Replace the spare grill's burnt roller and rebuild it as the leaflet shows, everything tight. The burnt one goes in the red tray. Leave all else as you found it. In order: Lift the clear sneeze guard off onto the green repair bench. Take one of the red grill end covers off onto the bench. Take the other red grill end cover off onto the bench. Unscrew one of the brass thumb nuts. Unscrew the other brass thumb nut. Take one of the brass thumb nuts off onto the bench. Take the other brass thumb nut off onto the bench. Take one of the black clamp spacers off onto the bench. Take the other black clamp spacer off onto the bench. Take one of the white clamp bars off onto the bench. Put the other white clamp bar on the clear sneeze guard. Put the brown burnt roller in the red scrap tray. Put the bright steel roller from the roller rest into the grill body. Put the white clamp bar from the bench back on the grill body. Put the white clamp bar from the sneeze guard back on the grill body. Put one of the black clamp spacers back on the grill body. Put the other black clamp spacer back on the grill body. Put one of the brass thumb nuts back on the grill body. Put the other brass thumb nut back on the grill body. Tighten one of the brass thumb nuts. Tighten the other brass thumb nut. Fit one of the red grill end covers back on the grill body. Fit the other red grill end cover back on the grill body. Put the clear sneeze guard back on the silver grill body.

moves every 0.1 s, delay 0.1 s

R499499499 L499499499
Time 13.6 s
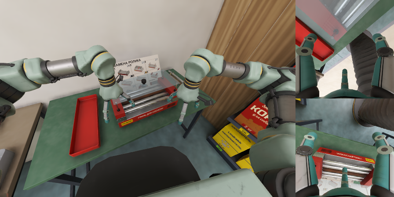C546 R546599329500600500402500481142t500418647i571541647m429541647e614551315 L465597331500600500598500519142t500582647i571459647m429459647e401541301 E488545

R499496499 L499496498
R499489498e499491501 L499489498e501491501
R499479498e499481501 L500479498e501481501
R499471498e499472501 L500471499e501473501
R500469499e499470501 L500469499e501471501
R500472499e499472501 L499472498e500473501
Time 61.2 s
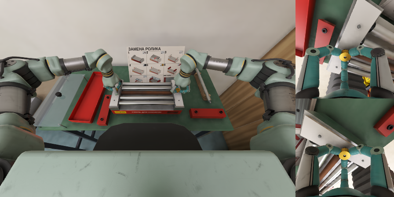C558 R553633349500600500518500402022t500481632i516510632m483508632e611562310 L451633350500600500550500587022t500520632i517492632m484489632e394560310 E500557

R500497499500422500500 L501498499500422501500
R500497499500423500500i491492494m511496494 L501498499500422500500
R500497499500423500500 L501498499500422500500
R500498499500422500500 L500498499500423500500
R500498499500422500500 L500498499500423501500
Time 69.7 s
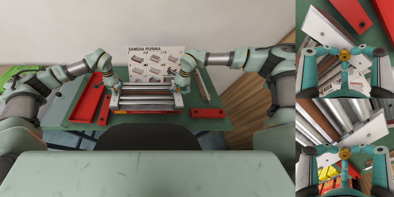C558 R553633350500600500596500529033t500475632i522512632m479512632e608550312 L450633351500600500409500541034t500525632i521487633m479487633e394573308 E500557

R500498499500578500500 L500498499500578500500
R500499498500578500500 L500498499500578500500
R500498499500578500500 L500498499500577500500
R500499498500577500500 L500499499500577500500
R500499499500577499500 L500499499500577500500
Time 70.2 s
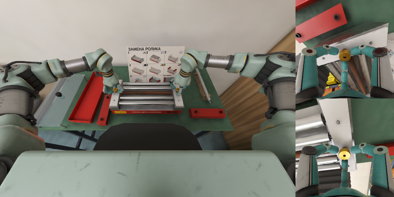C558 R553632349499600499567500426033t500475632i522512632m479512632e610557311 L450633351499600500497500600034t500525632i521487633m479487633e394565310 E500557

R500499499500578499500 L500499499500577500500
R500499499500578500500 L500498499500578500500
R500499499500578500500 L500498499500578500500
R500499499500577500500 L500498498500578500500
R500498499500577500500 L500499498500577500500
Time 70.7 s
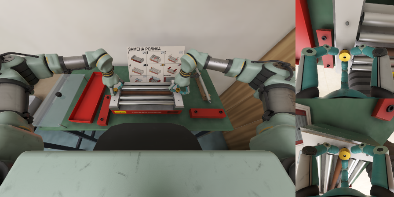C558 R553633349499600500462500407033t500475632i522512632m479512632e611564309 L450633351499600500589501545034t500525632i521487633m479487633e395557311 E500557

R500499498500577500500 L500499499500577500500
R500499498500578500500 L500498499500577500500
R500499498500578499500 L500498499500577500500
R500499499500578499500 L500498499500578500500
R499499499500577500500t500502500i498499500m502499500 L500499499500578500500t500498501i498502500m502502500
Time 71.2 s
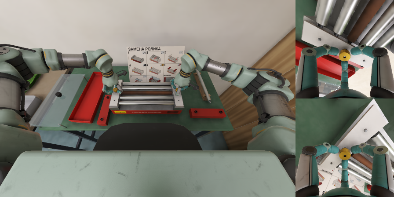C558 R553633349500600500400500494033t500475632i522512632m479512632e610572308 L451633351500600501580501440034t500525632i521487633m479487633e395551312 E500557

R499499499500577500500t500505500i496498500m504498500 L500499499500578500500t500495501i496503500m505503500
R500499499500574500500 L500499499500574500500
R500499499500537500500t500504500i496498500m504498500 L500498498499537500500t500496500i496502500m505503500
R500499499500489500500t500498500i496498500m504498500 L500498499500488500500t500501500i496502500m501500500
R500498499500449500500t500499500i498499499m501499499 L500498499500449500500t500500499i498501499m503501498
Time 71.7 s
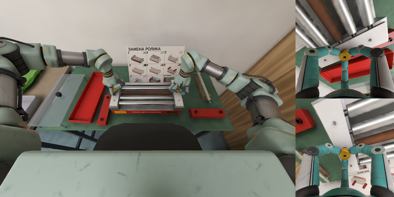C558 R553633350500600500433500574025t500480632i518510633m482511632e608580306 L450633351500600500502500400025t500520633i518490633m482490634e397546313 E500557

R500498499500430500500t500503498i495497496m505497496 L500499499500430500500t500496497i494504496m507504495
R501499498500424500500t500507496i491494493m509495493 L499499498500424500500t500492495i490505493m511508492
R501498498501423500500t500508496i490493493m511494493 L500498498500423500500t500491495i489505492m511508492
R501498498501422500500 L500498498500422500500
R501497498500422500500 L500498498500422500500t500493496
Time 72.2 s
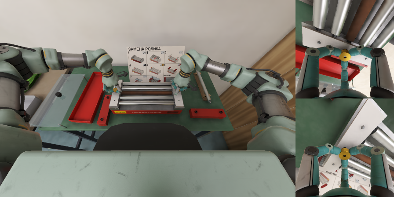C558 R553633349500600500401500484022t500480631i516510631m484509631e610572307 L451633350500600500585500447022t500520632i517491632m484490632e396550312 E500557

R501497499500422500500 L500498498500422500500m510508493
R501497499500423500500m510495494 L500498498500422500500
R501498499500423500500 L501498499500422500500e499519498
R501498499500423500500 L501498499500422501500
R501498499500423500500 L501498499500423501500
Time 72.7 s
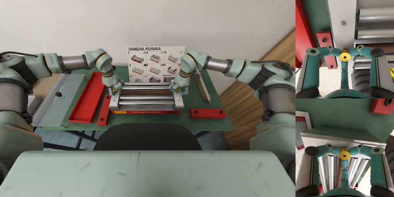C558 R553633349500600500472500404022t500480632i516510632m484509631e611564309 L450633350500600500584500555022t500520632i516491632m484490632e394556311 E500557

R501498499500422500500 L501498499500423501500
R501498499500422500500 L501498499500423500500
R500498499500422500500 L501498499500422500500
R500498499500422500500 L500498499500422500500
R500498499500422500500 L500498499500422501500
